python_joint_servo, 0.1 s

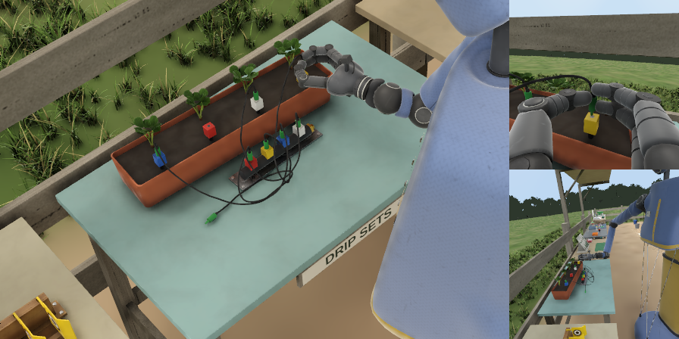R joints 34 66 -95 96 68 -19 153, 756 -551 180, 100 -7 3, -7 -100 0, 1, tips 0 -15 158, 15 5 160, -15 12 160. Torso joints 915. Base. Camera -219 844 1622, 44 -52 -73, -82 -56 -10
arm.servo_j([0.600, 1.146, -1.665, 1.675, 1.195, -0.324, 2.665])
arm.gripper.move(0.001)
arm.move_thumb(0.000, -0.015, 0.158)
arm.move_index(0.015, 0.005, 0.160)
arm.move_middle(-0.015, 0.012, 0.160)
torso.move(0.915)
base.move(0.000, 0.000, 0.000)

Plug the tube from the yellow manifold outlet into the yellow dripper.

arm.servo_j([0.593, 1.136, -1.663, 1.659, 1.206, -0.317, 2.664])
arm.gripper.move(0.000)
arm.move_thumb(0.000, -0.009, 0.155)
arm.move_index(0.015, -0.001, 0.157)
arm.move_middle(-0.015, 0.006, 0.157)
